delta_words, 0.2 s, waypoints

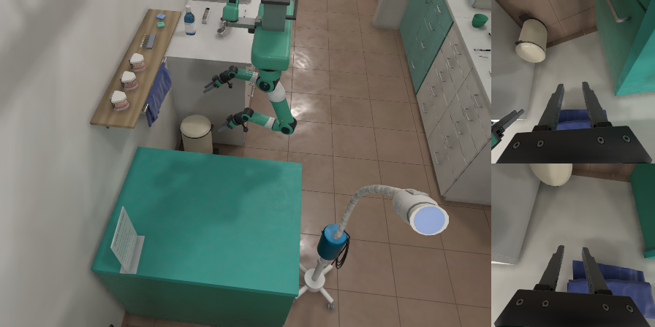R -237 1639 1879, -75 66 8, -10 0 -99, 36. L -118 1647 1538, -64 73 25, -36 0 -93, 36. Base. Camera 2534, 1 79 61, 100 -2 0

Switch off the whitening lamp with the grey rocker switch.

R right 18 down 20 away 4 cw 1 tipright 3 L right 29 down 13 near 9 tipnear 1 cw 1 tipright 3 B500500500
